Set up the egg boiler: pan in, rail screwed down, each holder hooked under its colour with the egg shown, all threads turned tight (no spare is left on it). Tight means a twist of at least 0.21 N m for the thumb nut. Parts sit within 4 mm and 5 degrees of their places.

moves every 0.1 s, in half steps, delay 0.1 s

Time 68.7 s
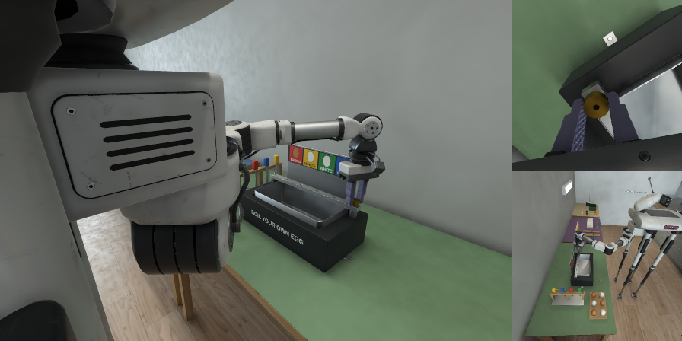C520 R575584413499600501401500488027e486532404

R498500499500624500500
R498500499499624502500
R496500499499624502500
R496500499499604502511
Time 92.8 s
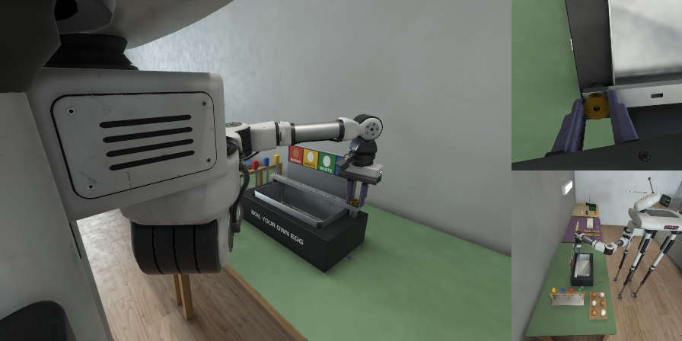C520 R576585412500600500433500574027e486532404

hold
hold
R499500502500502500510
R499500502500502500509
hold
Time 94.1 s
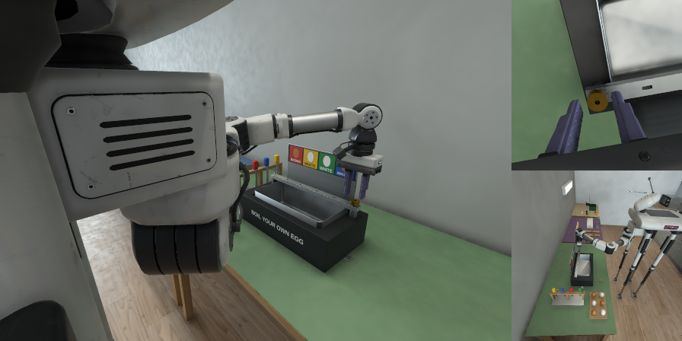C520 R572576410500600500434500575036e483528404

R417506441499452502500
R419512441499442502500
R427516444499436502500
R429518448498434499500
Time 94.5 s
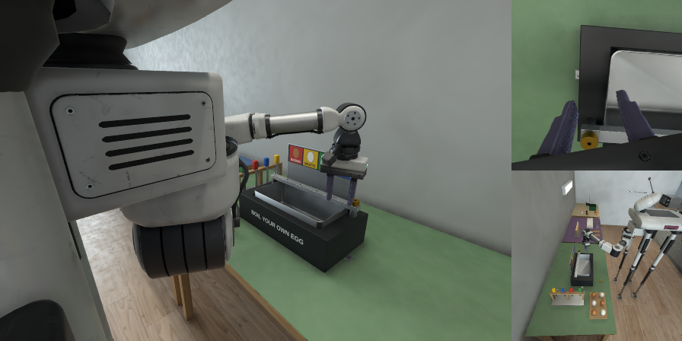C520 R555577397500600501410500545047e463528402

R429520451497432500500
R428522453499432502500
R426524458499434502500
R422524466499434502500
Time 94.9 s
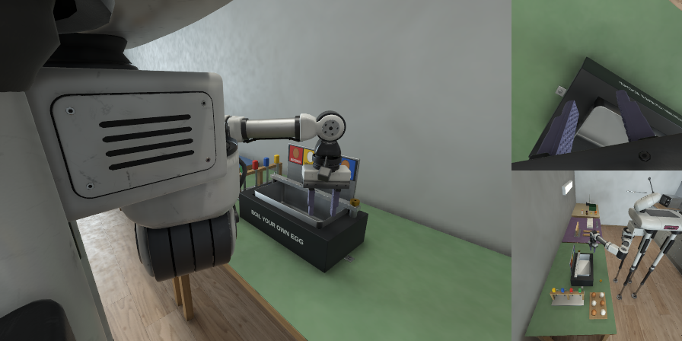C520 R540581386500600500400500497047e448528398

R422526476499432502500
R419528486500432500500
R419530499500434500500
R419530512500434500500
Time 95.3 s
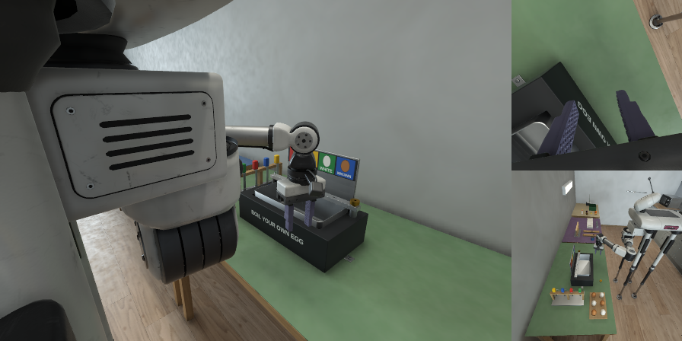C520 R523587382500600500413500451047e430528390

R425530527499432502500e423518449
R429530538499432502500
R434530550500434500500
R441528558502434501500
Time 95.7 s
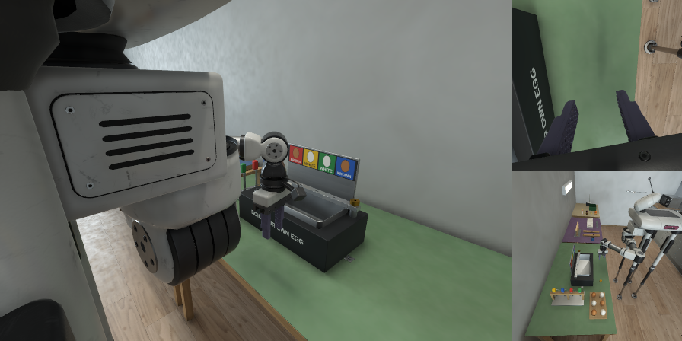C520 R507593388500600499446500416047e416532379

R446526564502434501500
R449526570500434500500
R453524572500434500500
R455524572500434500500
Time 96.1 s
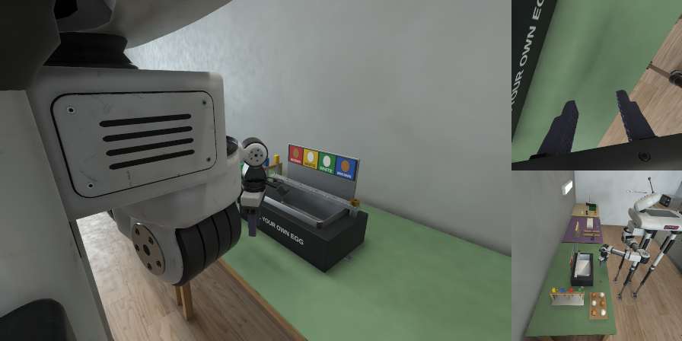C520 R496599401500600499492499400047e410534373

R456524575502436501500
R453526578502440501500
R450528585500448500500
R448530587500456500500e503526505
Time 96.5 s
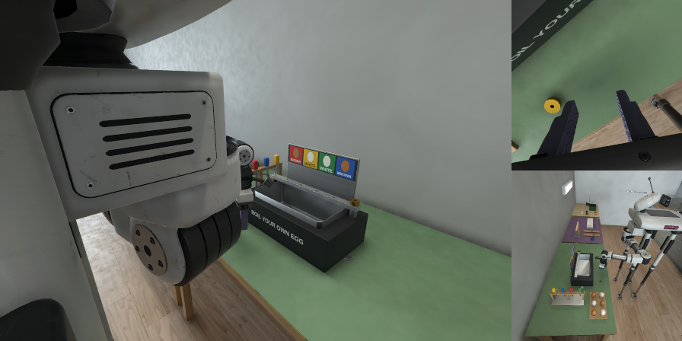C520 R486604417500600499537500407047e409536372

R456524575502472501500
R468520553502488501500
R483510527
hold
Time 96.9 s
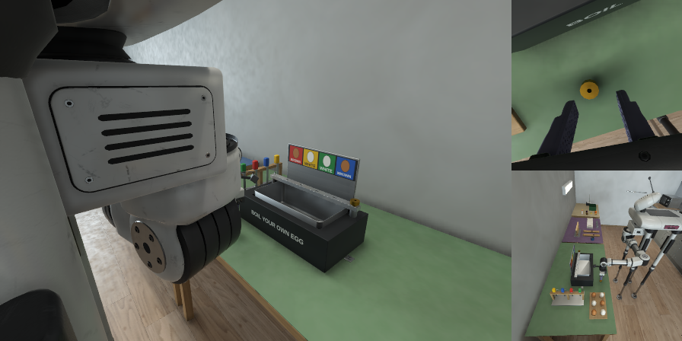C520 R478609431499600499553500415047e410539373

hold
hold
R500500500
hold
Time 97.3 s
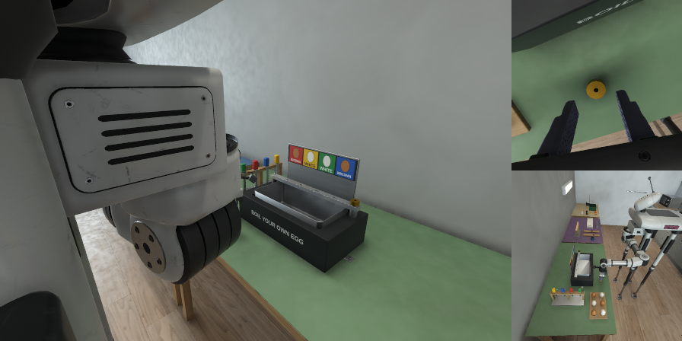C520 R478609432499600500552500415047e410539373

R500508500500498500500
R500524500
R499538502
R500548500
R500546500
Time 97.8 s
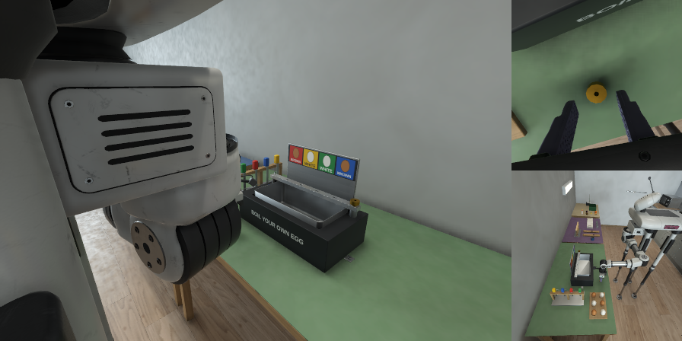C520 R478615432499600500553500415047e410543373

R500538500
R500524500
hold
hold
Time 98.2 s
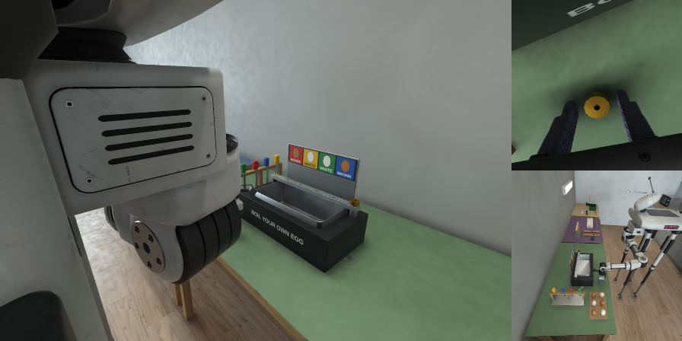C520 R478621432499600500553500415047e411545374

hold
R500500500500498500475
hold
hold
hold
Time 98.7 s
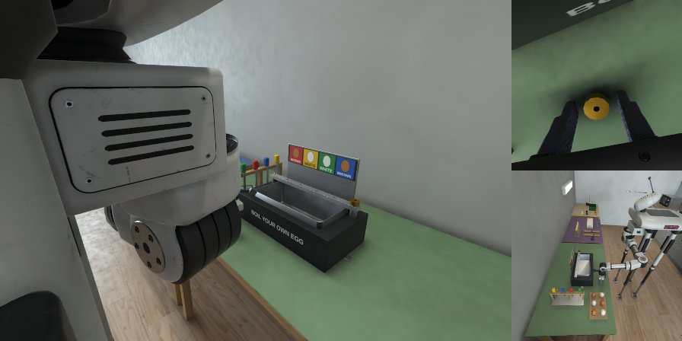C520 R478621432499600500554500416034e411545374

hold
hold
R500486500
R499464502500500500490
R500434503500492500500
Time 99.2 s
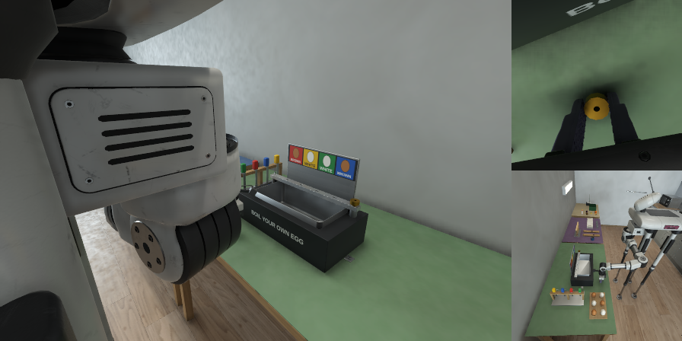C520 R478620432499600500554500416027e411544373

R502408507500480500500
R506394512500464500500
R509396517500450500500
R514404527500442500500e519456515
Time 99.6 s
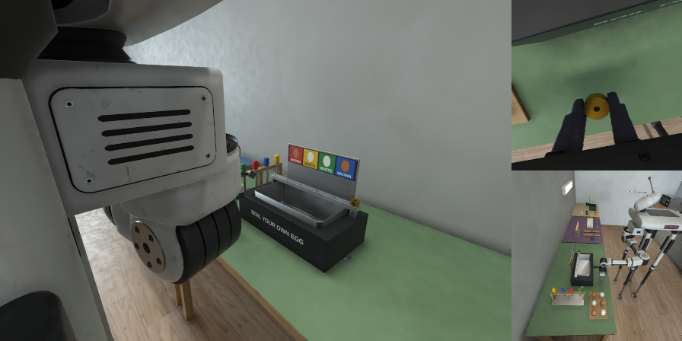C520 R478601434499600500569500427027e411533374

R520412536500440500500e530460524
R527424550500438500500e541462532
R537438563502438501500e555464544
R545452569502438501500e565472550
